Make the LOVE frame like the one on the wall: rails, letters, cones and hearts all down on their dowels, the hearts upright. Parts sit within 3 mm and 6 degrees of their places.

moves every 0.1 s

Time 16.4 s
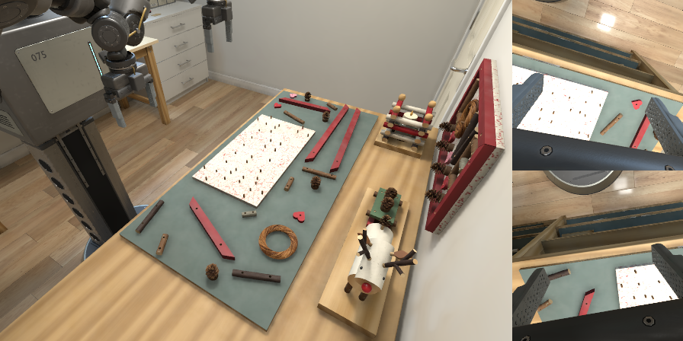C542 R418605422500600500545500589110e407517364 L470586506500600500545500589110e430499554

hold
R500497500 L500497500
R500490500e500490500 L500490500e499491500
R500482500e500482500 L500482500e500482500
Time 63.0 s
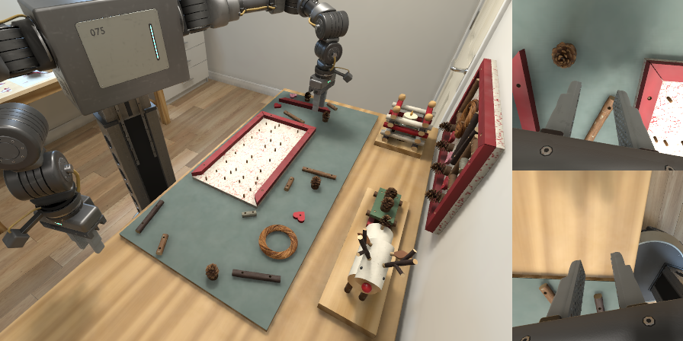C542 R410637337500600500404500527029e355544326 L561639491500600500436500423036e537554543

hold
B500500505
B500500519
L500500501 B500500538
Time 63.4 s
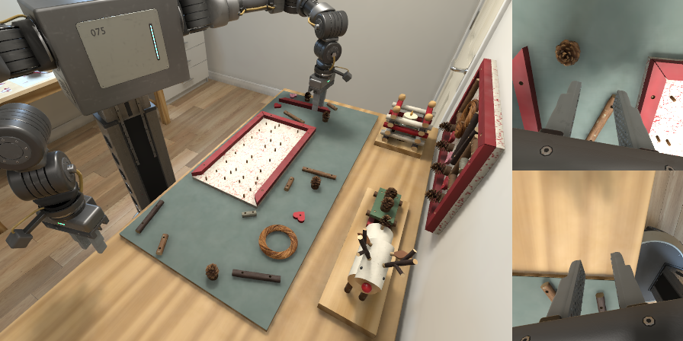C542 R412637337500600500403500525029e358544325 L561639494500600500438500422036e536554546

R502499501 B500500553
L501501503 B500500555
B500500547
L499499500 B500500532
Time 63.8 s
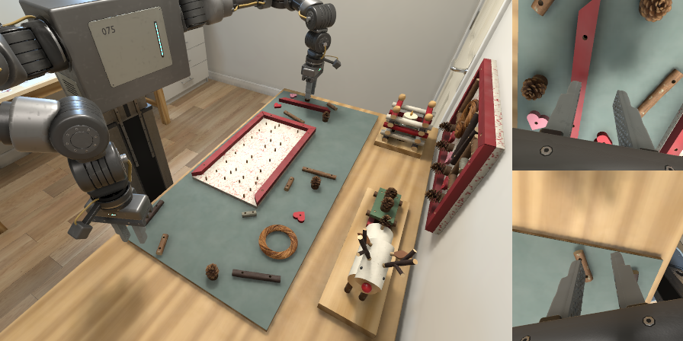C542 R434636343500600499400500510029e382543322 L556640520500600500450500413036e524554568

hold
R497501498 L499499496
L500499497
hold
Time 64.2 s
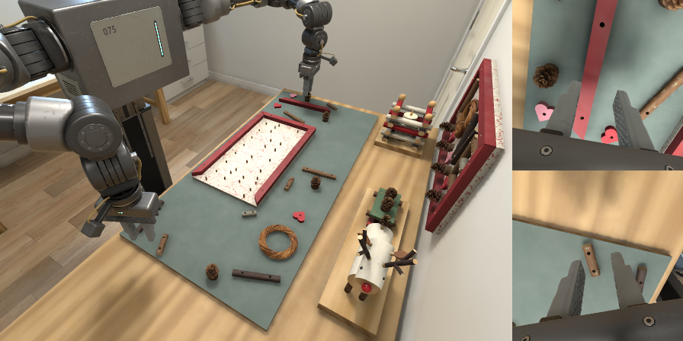C542 R436637343500600500400500508029e385543322 L555639523500600500452500412036e522554570

hold
hold
hold
hold
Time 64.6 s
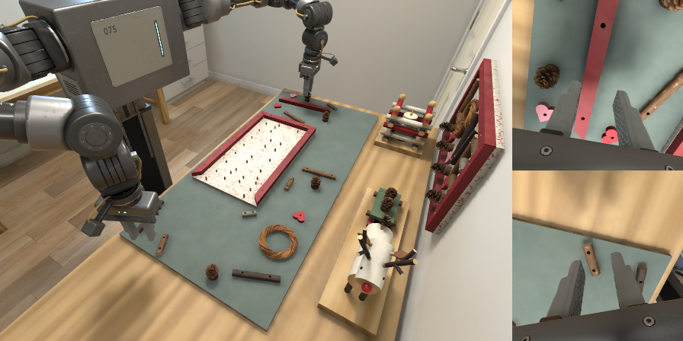C542 R436637343500600500400500508029e385543322 L555639523500600500452500412036e522554570

R504500503 L499507502
R509500507500499500500 L498516506500499500500
R513501509 L498526508
R512503509500499500500 L499530506500499500500
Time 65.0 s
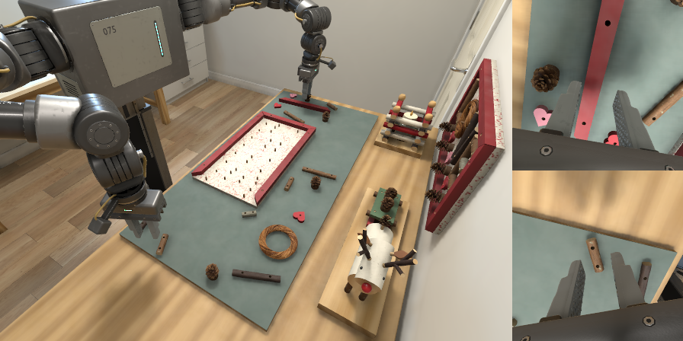C542 R439637345500600500400500507029e388544323 L555645525500600500453500412036e521556571

R508506505 L499529503
R503508501 L499523500
R500506500 L499514499
R499502500 L499508499500500499464
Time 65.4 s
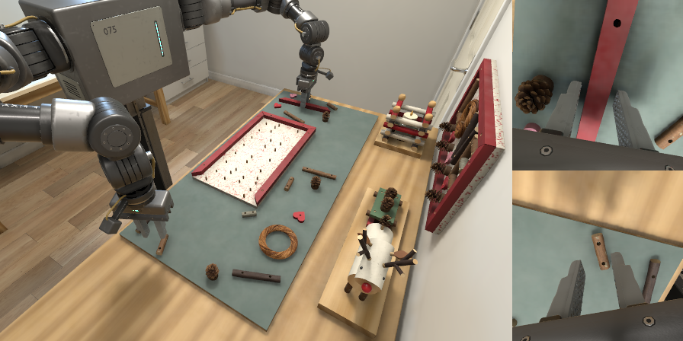C542 R441639347500600500400500507029e391545324 L554655525500600500453500412036e522559569

L500503500
hold
hold
hold
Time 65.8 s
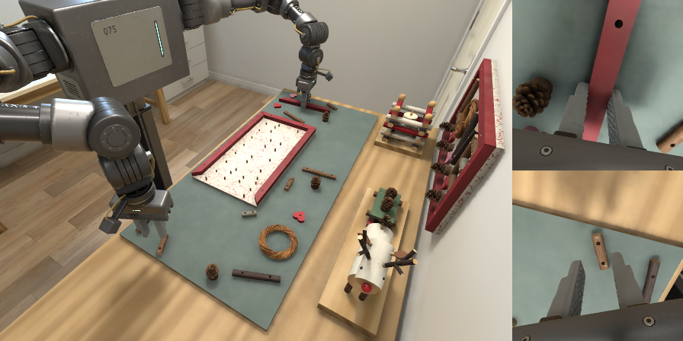C542 R441639347500600500400500507029e391545324 L554656526501600500453501412021e522560569

hold
L500499500
L500495500
L499488500
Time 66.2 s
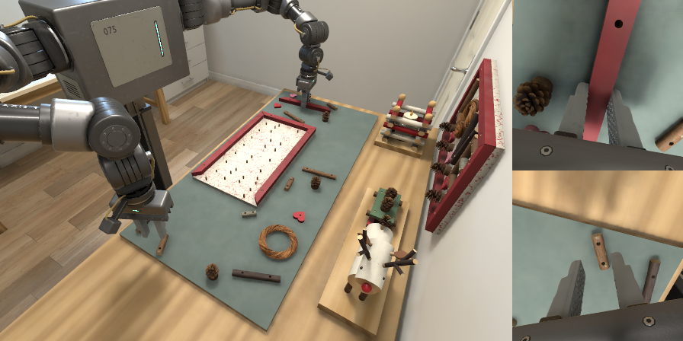C542 R441639347500600500400500507029e391545324 L554655525500600500453501412021e522559570

L498475497
L495465492
L488464480
L480472468500500501500e508486486
